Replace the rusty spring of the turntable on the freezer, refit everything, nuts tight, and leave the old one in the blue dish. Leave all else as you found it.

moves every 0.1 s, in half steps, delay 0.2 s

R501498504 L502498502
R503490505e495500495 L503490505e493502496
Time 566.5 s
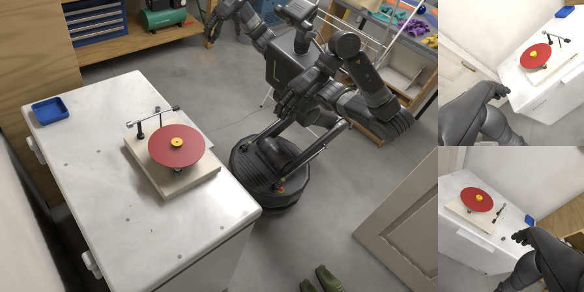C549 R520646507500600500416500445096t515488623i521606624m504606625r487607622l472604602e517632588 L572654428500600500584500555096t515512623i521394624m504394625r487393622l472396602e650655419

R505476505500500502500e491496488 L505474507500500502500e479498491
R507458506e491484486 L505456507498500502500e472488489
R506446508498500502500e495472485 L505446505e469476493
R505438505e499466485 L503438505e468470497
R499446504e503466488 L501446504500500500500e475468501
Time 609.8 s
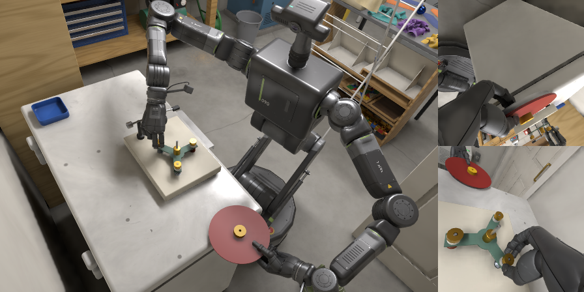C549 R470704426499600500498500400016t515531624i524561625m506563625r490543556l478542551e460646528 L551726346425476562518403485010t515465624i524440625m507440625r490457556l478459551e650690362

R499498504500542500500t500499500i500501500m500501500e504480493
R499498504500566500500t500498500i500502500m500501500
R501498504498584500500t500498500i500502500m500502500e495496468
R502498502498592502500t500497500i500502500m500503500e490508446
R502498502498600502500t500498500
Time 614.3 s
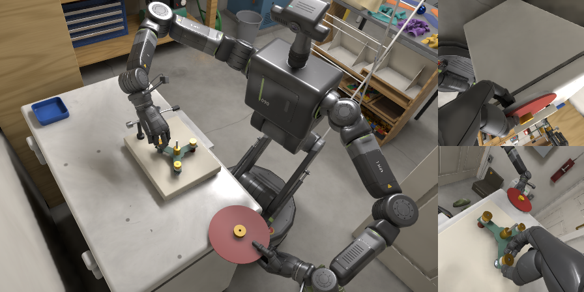C549 R470704426500600500579501439019t515529624i524562626m507564625r490540566l479539559e459645512 L551726346425476562518403485010t516465624i524440625m507440625r490457556l478459551e650690362

R502498502500388500500t500511497i499493498r500500497l501501497e511504396
R502498502500388500500m500495498r500500497
R502498502500390500500i499494498l500500498e525490409
R502498502502390502500r500500497l500500498
R502496502502388502500e531482429
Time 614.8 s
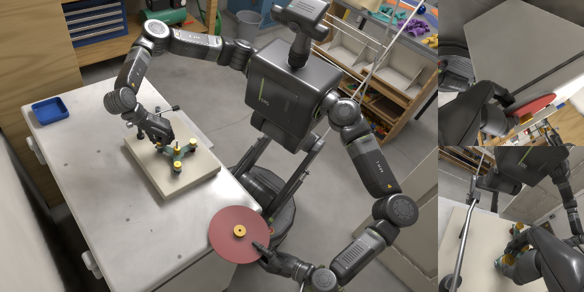C549 R470704426500600499595500533017t516530624i524561626m506562625r490540561l479540555e461646487 L551726346425476562518403485010t516465624i524440625m507440625r490457556l478459551e650690362

R502498502502390502500t499511497r500501497l500501498e536464443
R502498502500390502500e534454459
R501498504500388502500e531452472
R501498504500388502500t498511497r499501499l500501498
R501498504502388502500
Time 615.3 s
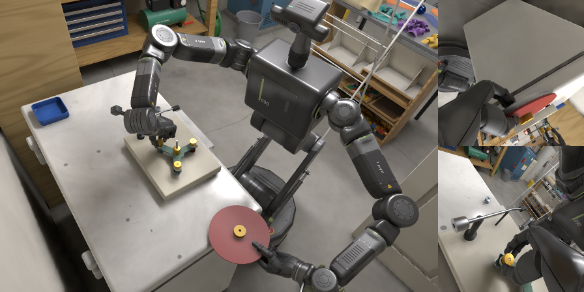C549 R470704426500600500534500594017t516530624i524561625m506562625r490541558l479541553e468640475 L551726345425476562518403485010t516465624i524440625m507440625r490457556l478459551e650690362

R501498504500390502500e502476517
R501498504500388500500r500502499
R501498504500388500500
R501498504500388502500e487480557 Li494530483
R501498506498390502500
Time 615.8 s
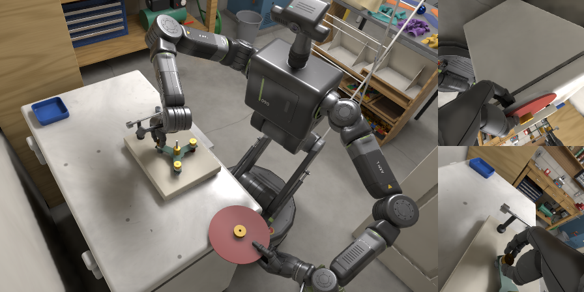C549 R470704426500600500441500580017t516530624i524561625m506562625r490542556l478542551e469632478 L551726345425476562518403485010t516465624i524440625m507440625r490457556l478459551e650690362

R501498506498390500500 Lt506455472
R501498506498388500500
R501498506498386500500
R501498506498386500500t497511497
R501498504498388500500
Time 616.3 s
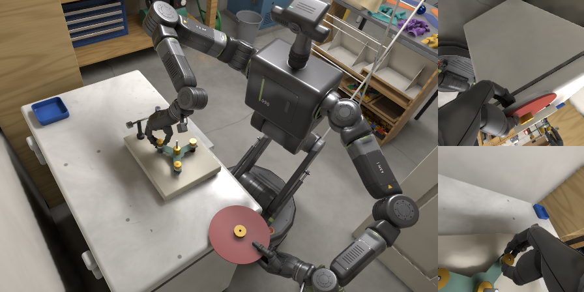C549 R470704426500600501401500485017t516530624i524561625m506563625r490543556l478542551e463633502 L551726345425476562518403485010t515465624i524440625m507440625r490457556l478459551e650690362

R501498504498394502500
R501498506498400502500e498536582
R499498506498408500500
R499498504496416499500
R499498504496424499500
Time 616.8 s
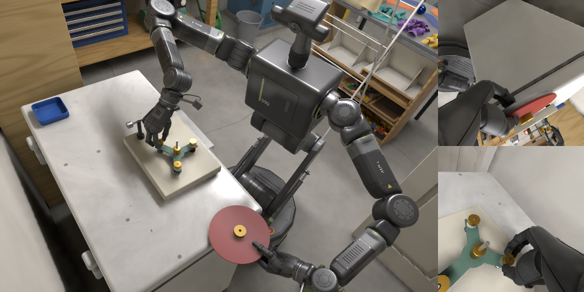C549 R470704426499600502454501411017t515531624i524562625m506563625r490543556l478542551e461642524 L551726346425476562518403485010t515465624i524440625m507440625r490457556l478459551e650690362

R499498504496446499500
hold
R498498502498494500500
hold
hold
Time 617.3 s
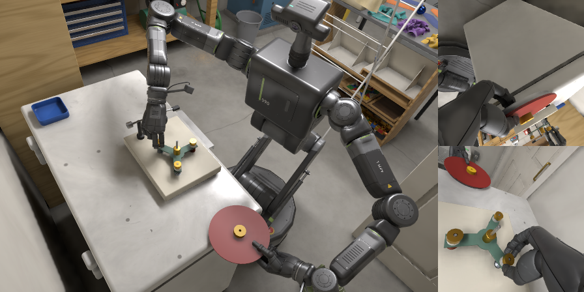C549 R470704426499600500498500400017t514531624i524561625m506563625r490543556l478542551e460646528 L551726346425476562518403485010t515465624i524440625m507440625r490457556l478459551e650690362

hold
hold
R499498504
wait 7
Lt507455472
Rt499510497i499495498
R500496502498506500500t500504499i500498499m500498499e502492498
R498496502498514500500t500499500i500501500m500501500e503486503
R499498504500536500500t500499500
R501498504500560500500t500499500i500502500m500502500
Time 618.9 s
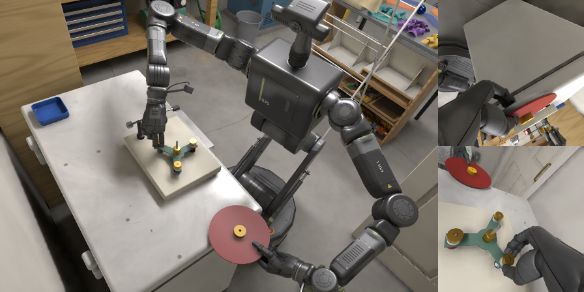C549 R470704426500600500496500400018t515530624i524562625m506563625r490543556l478542551e461644527 L551726346425476562518403485010t516465624i524440625m507440625r490457556l478459551e650690362

R501498504500580500500t500498500i500502500m500502500e495496476
R502496502498590502500t500497500i500503500m500503500e490508455
R500498502498596502500i499502500m500502500
R500498502498604502500
R502496500500610500500i500502500r500499502l500499501
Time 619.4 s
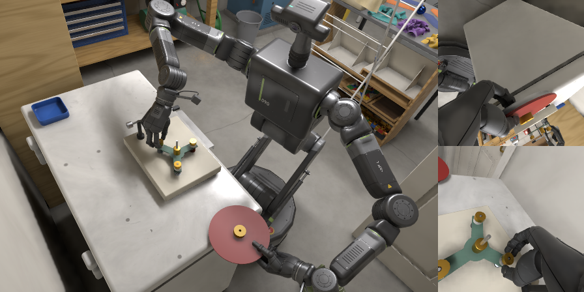C549 R470704426500600500438500421024t515527624i524566626m506567625r490543556l478542551e460643519 L551726346425476562518403485010t516465624i524440625m507440625r490457556l478459551e650691362

R504496501500610500500i500501500r500498506l500498505e516462387
R503498503500610500500r500499504l500498504e526462387
R501498504502612500500r500497504l501499506
R501500504502612500500r500499505e534474405
R501500504500612500500l501500504e538474416
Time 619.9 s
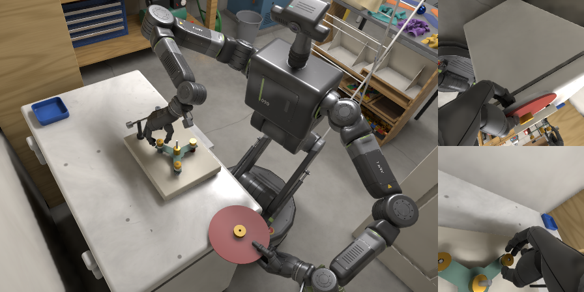C549 R470703426500600499400500496026t515526624i524568626m506567625r490541560l478540554e462636497 L551726346425476562518403485010t516465624i524440625m507440625r490457556l478459551e650690362

R500496502500610500500e534482430
R499496504500610500500r500500502e530490441
R499498504500610500500r500500501
R499498504498610500500e509512469
R499500504498610500500
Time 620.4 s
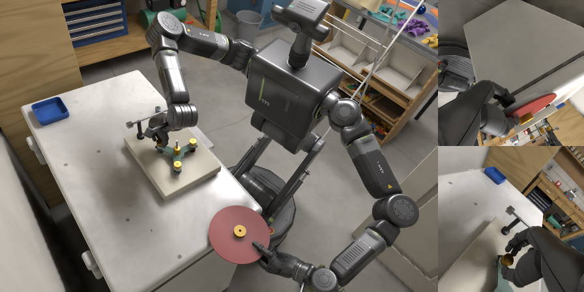C549 R470703426499600500451499587026t515526624i524568626m506567625r490540566l479539559e471632475 L551726345425476562518403485010t516465624i524440625m507440625r490457556l478459551e650690362

R502498502500608500500
R501498504500608500500
R499498504498610500500
R499498504498610500500
R499498504500610500500
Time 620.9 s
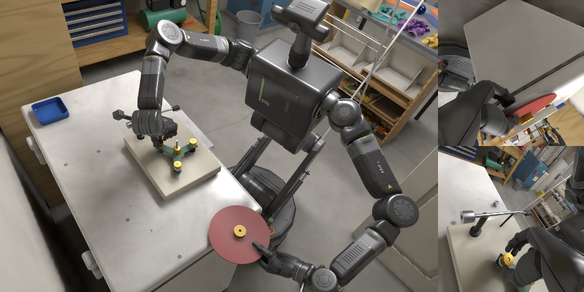C549 R470703426499600500546500589026t515526624i524568626m506567625r490540566l479539559e468637476 L551726345425476562518403485010t516465624i524440625m507440625r490457556l478459551e650690362

R501498504500610500500
R501498504498610500500
R501496504498610500500e471514598
R501496504498610500500
R499498504498610500500e486512608
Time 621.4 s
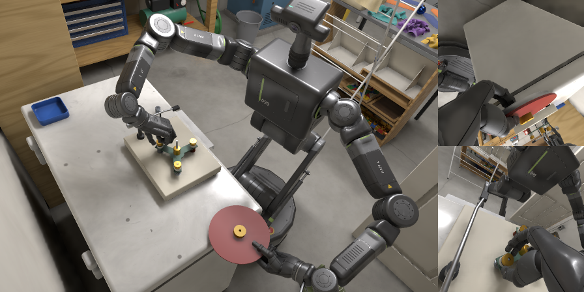C549 R470704426499600500598501519026t515526624i524568626m506567625r490540566l479539559e463638490 L551726346425476562518403485010t516465624i524440625m507440625r490457556l478459551e650690362

R501498504500610502500e494510607
R501498504500608502500e501510597
R502496502498606502500
R502498502498588500500
R504494501496552499500
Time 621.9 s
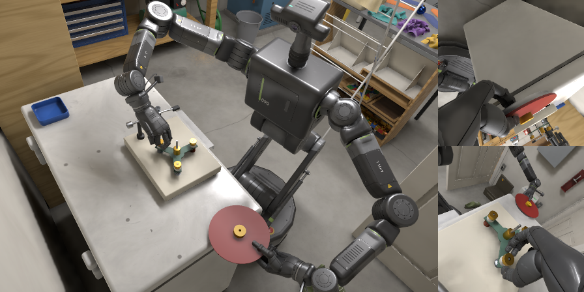C549 R469704426499600501563501423026t515526624i524568626m506567625r490540566l479539559e461640520 L551726346425476562518403485010t516465624i524440625m507440625r490457556l478459551e650691362

R502498500498518500500
hold
R500498502500500500500
hold
hold
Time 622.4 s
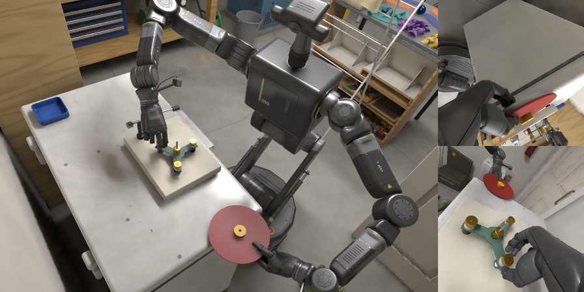C549 R470703426500600500536500407026t515526624i524568626m506567625r490540566l479539559e462637523 L551726346425476562518403485010t516465624i524440625m507440625r490457556l478459551e650691362

R501498504
R501498504500496500500t500504500i500495500m500496500
R502498502500490500500t500505500i500494500m500495500
R502498502500476500500i500494500m500495500e488528489
R500498502500452500500t500502500i500499500m500495500
R499500504500426500500t501503499i500498499m500499499
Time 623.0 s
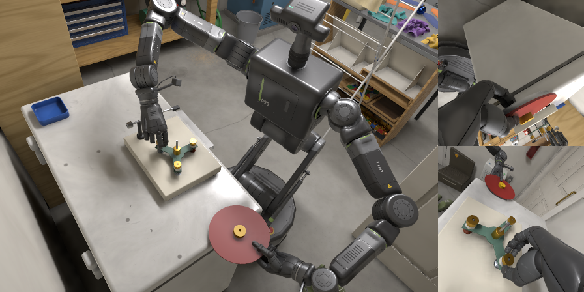C549 R470703426500600500538500408021t515529624i524564626m506564625r490540566l479539559e462637523 L551726346425476562518403485010t516465624i524440625m507440625r490457556l478459551e650690362

R501500504502406500500t501507498i499496498m500497498r500500498l500500499 L500496502
R502500502500394500500t501511497i499493498m500496498r500500497l500500497
R502498502500390500500m500495498
R501498504500390500500t500510497r500500497
R501498504500388500500t500508498i499495499m500496499r500500497l501501498e515494397
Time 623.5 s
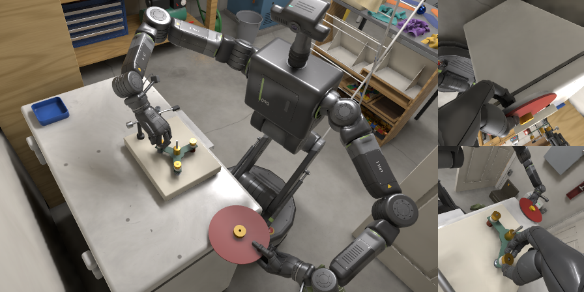C549 R470703426500600500592500461017t516530624i524562625m506562625r490540564l479539557e458646505 L551726345425476562518403485010t516465624i524440625m507440625r490457556l478459551e650690362

R501498504502388500500t500507498i499496499m500497499l501501498
R501498504502390500500t500509498i499495499m500496499r500500497l501501498
R501498504500390500500t500510497i499495498m500496498l500500498
R501498504500390500500t500511497r500501497l500500498e531472435
R501498504500388502500l500500498e534458448
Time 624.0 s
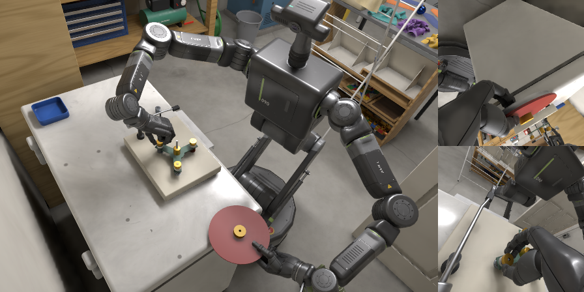C549 R470703426500600500588500547017t515530624i524562626m506562625r490540560l479540555e462646485 L551726345425476562518403485010t516465624i524440625m507440625r490457556l478459551e650690362

R501498504500390502500r500501498l500501498e535448463
R499498504500388502500e528456478
R499498504502388502500
R499498506502390500500i499494499r499501499
R499498504500392500500e499478522
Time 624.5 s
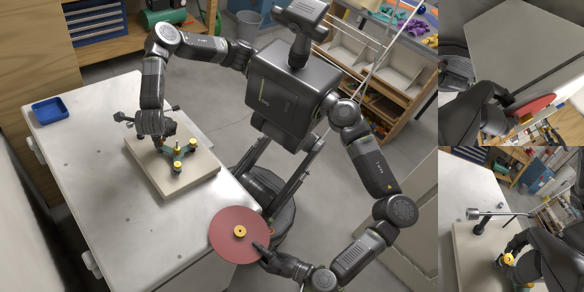C549 R470703426500600499509501600017t515530624i524562625m506562625r490541557l478541552e469636474 L551726345425476562518403485010t516465624i524440625m507440625r490457556l478459551e650691362

R499498504500390500500
R499500504500388500500r500502499
R499500504500390500500e487482557
R499498504500390500500
R499498504500390500500e473512584
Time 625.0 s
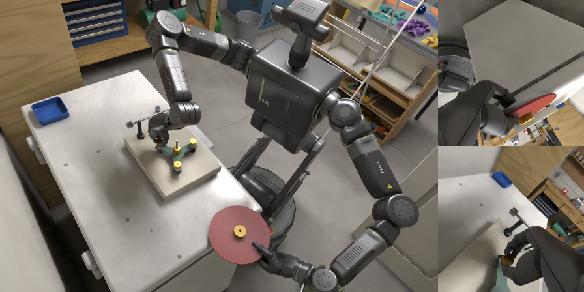C549 R470703426500600500421500562017t515530624i524562626m506562625r490542556l478541551e469631481 L551726345425476562518403485010t516465624i524440625m507440625r490457556l478459551e650690362

R499500504500390498500
R499500504500392498500
R499500504500390500500e483528609
R501500504500392500500
R501500504498398500500
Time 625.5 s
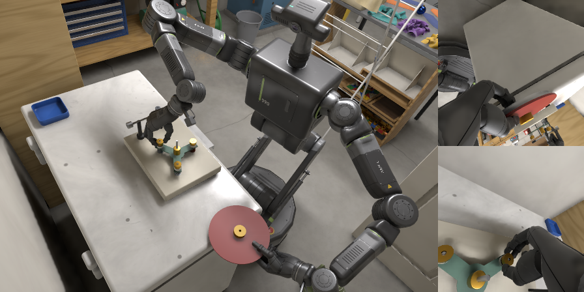C549 R470703426500600501409500459016t515530624i524562626m506562625r490543556l478541551e462635510 L551726346425476562518403485010t516465624i524440625m507440625r490457556l478459551e650690362

R499500504498404498500 Lt506455472
R499500504498412498500
R500500502500418500500
R500498502500430500500e499516514
R500498502498458498500
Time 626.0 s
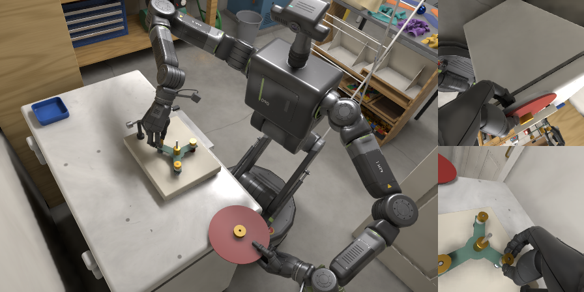C549 R470703426499600500473500404016t515531624i524562626m506563625r490543556l478541551e461644527 L551726346425476562518403485010t516465624i524440625m507440625r490457556l478459551e650690362

R500498502498484498500
Rt499506498i499496498m501497499
hold
hold
Ri499496499r500500501
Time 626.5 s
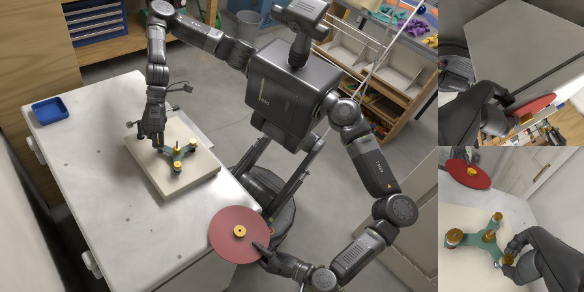C549 R470703426500600500498500400017t515530624i524562625m506563625r490543556l478541551e461645528 L551726346425476562518403485010t516465624i524440625m507440625r490457556l478459551e650690362

hold
R502498502
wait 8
R502498502500508500500t500505499i499497499m500498499
R502498502500520500500t500501500i500499500m500499500
R501498504502542500500t500499500i500501500m500501500
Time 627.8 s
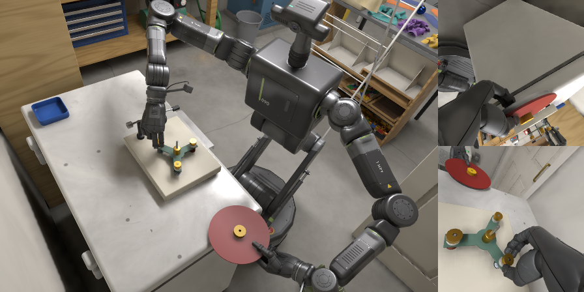C549 R470703426500600500496500400017t514530624i524562625m507563625r490543557l478541551e461645528 L551726346425476562518403485010t516465624i524440625m507440625r490457556l478459551e650690362

R501498504502564500500t501499500i500502500m500502500
R502498502500582502500t501498500i500502500m500502500e495492466
R500498502498592502500t500497500i500502500e491500449
R500498502498600500500t500499500m500501500
R500496502500608500500
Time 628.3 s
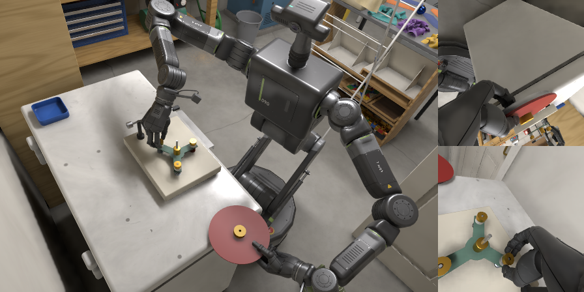C549 R470703426499600501449500414022t514528624i524565625m507566625r490543557l478541551e461643524 L551726346425476562518403485010t516465624i524440625m507440625r490457556l478459551e650691362

R502498502500612500500t501500500i500502500m500501500r500499502l500499504
R502498500500612500500m500501500r500496504l500499503e518464385
R502498502500612500500t501499500r500499503l501497504
R502498502502610500500r500500502l501498503e529476398
R501500504502612500500r500500502e535474408
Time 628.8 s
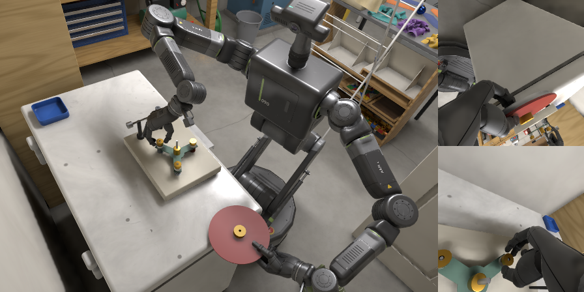C549 R470703426500600499400500502025t515527624i524567625m507567625r490540560l478540555e463636496 L551726345425476562518403485010t516465624i524440625m507440625r490457556l478459551e650690362

R500498502500612500500l500500502e537476420
R502496502500612500500r500500502e538476433
R501498504500610500500r500500502l500500502e529490447
R499498504498610500500r500500502
R499498504498610500500r500500502
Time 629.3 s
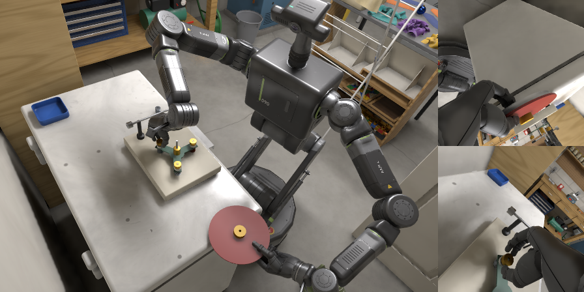C549 R470703426499600500440499580026t515526624i524567625m507567625r490541562l478538558e470631479 L551726345425476562518403485010t516465624i524440625m507440625r490457556l478459551e650690362

R499500504500608500500r500500502l501501501e497522485
R500498502500608500500
R502498502498610500500
R501498504498612500500r500499501
R499498504500610500500
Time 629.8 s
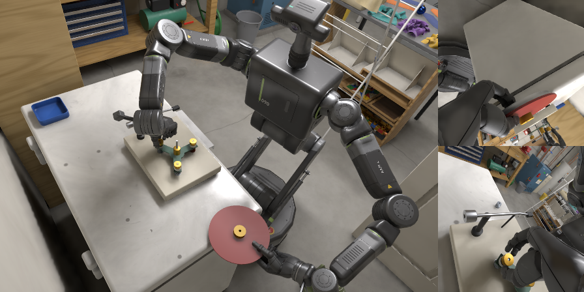C549 R470703426499600500533500594026t515526624i524567625m507567625r490541565l479539560e471635474 L551726345425476562518403485010t516465624i524440625m507440625r490457556l478459551e650690362

R499498504500610500500
R501498504498610500500
R501498504498610500500e472508588 Lt507455472
R501498504498610500500e471520600
R499496504498608500500
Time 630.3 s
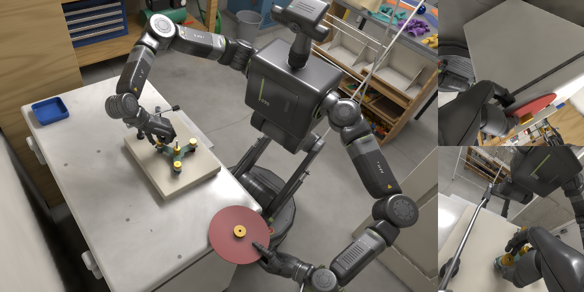C549 R470703426499600500597501523026t515526624i524567625m507567625r490540566l479539560e464638486 L551726345425476562518403485010t516465624i524440625m507440625r490457556l478459551e650690362

R499496504498610502500e488510606
R501498504500610502500e497508604
R501498504498608500500
R502498502498604500500
R504494501498578500500
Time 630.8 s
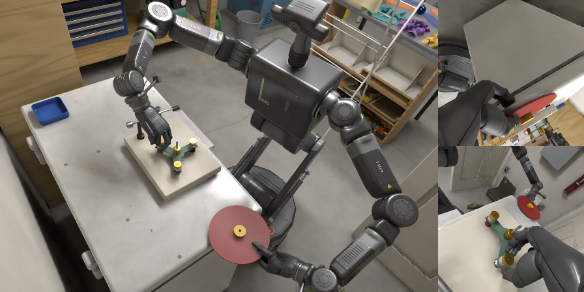C549 R470704426499600501573501432026t515526624i524567625m507567625r490540566l479539560e460640513 L551726346425476562518403485010t516465624i524440625m507440625r490457556l478459551e650690362

R504496501498540500500
hold
hold
hold
hold
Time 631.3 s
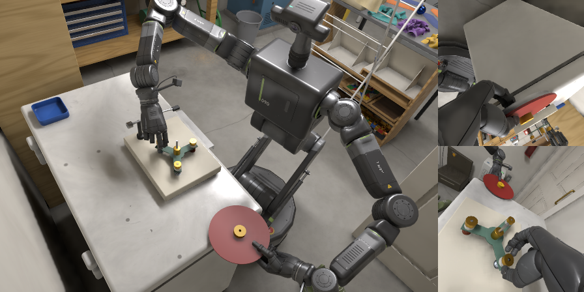C549 R470703426500600500536500407026t515526624i524567625m507567625r490540566l479539560e463635523 L551726345425476562518403485010t516465624i524440625m507440625r490457556l478459551e650691362

hold
R502498502500492500500t500504500i499495500m500495500e493516503
R502498502500482500500e488530499
R499498504500458500500i500494500m500495500
R500498502500434500500t500498500i500494500m499500500
R500498502500412500500t500502500i500497499m500498499
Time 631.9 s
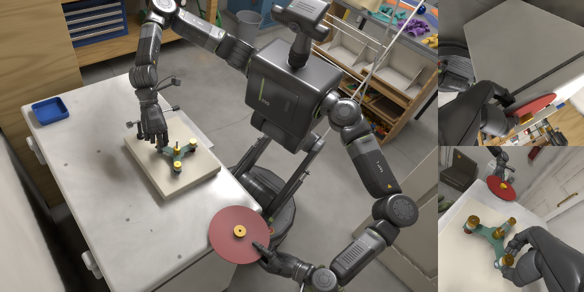C549 R470703426500600500541500409021t515528624i524564626m507564625r490540566l479539560e462638523 L551726345425476562518403485010t516465624i524440625m507440625r490457556l478459551e650690362

R501498504500396500500t500506498i499496498m500496498r500501498l500500498
R501498504500390500500t500510498i499496498m500495498r500500497
R502498502500388500500t500510497i499495498m500495498r500500497l501500497
R502498502500388500500t500505499i499497499m500496499r500500497e512500394
R502498502500388500500t500506499i499496499r500500497l501500497
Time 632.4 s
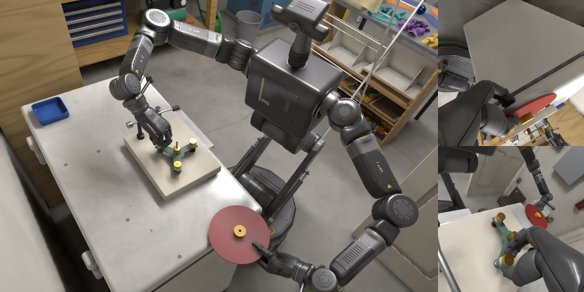C549 R470703426499600500596500473017t516530624i524562625m506563625r490540564l479539558e458646501 L551726345425476562518403485010t516465624i524440625m507440625r490457556l478459551e650690362

R502498502500388500500t499508498r500500497
R501498504502388502500t499510497m499496498r500500497l500500498e527492418
R501498504502390502500r500500497l500500498e531478429
R502498502502388502500l500500498e536462441
R502498502500388502500i499495499r499501498l500501498e535454455
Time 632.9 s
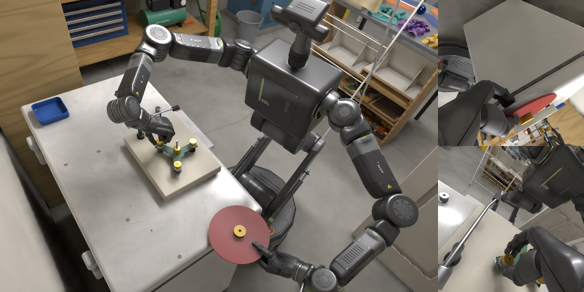C549 R470703426500600500575500566017t516530624i524562625m506562625r491540560l479539554e464644480 L551726345425476562518403485010t516465624i524440625m507440625r490457556l478459551e650690362

R501498504500388502500e531452472
R501498504500388500500
R501498504502388500500t498509498r500501499l500501499
R501498504500388502500e501474521
R501498504498388502500
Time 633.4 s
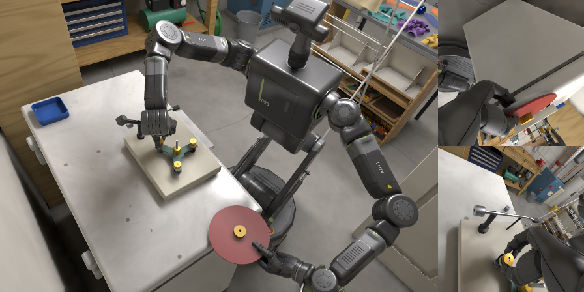C549 R470703426500600500496500600017t517530624i523562626m506562625r490540557l479540552e470636474 L551726345425476562518403485010t516465624i524440625m507440625r490457556l478459551e650691362

R501498506498390502500t497509498r500502499l500501499
R499498506500388500500e487480557
R499498504500388500500
R501498504500388500500
R501500506498390500500
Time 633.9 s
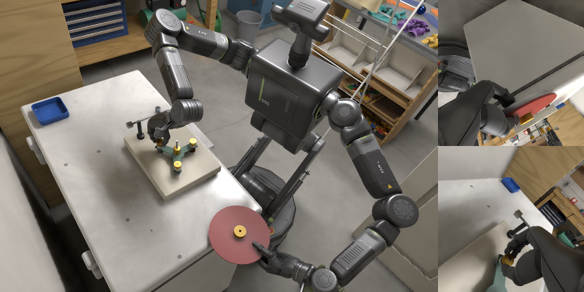C549 R470703426500600500414500551017t516530624i523562626m506562625r490543556l478542551e468630483 L551726345425476562518403485010t516465624i524440625m507440625r490457556l478459551e650690362

R501500506498388500500
R501500506498386500500
R501498506498388500500
R501498506496394499500
R501500506496400499500
